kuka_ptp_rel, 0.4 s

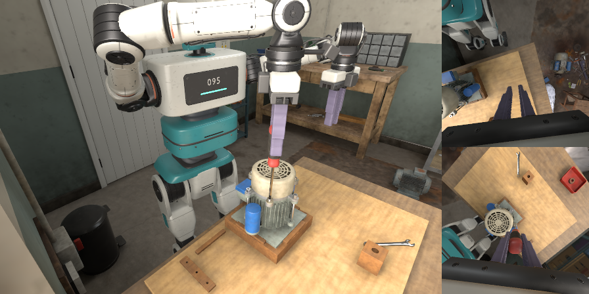R joints 126 14 -107 74 -54 94 7, 482 -60 331, 0 0 -100, 75 -67 0, 28. L joints 112 62 -90 111 107 -105 52, 396 293 269, 0 0 -100, -1 100 0, 18. Torso joints 389. Base. Camera 806 -425 597, -72 49 -49, 57 82 -2

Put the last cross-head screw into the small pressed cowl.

R: PTP_REL {A1 3.64, A2 -1.05, A3 -6.00, A4 0.20, A5 5.05, A6 -3.30, A7 43.31}
R: GRIP(0.3)
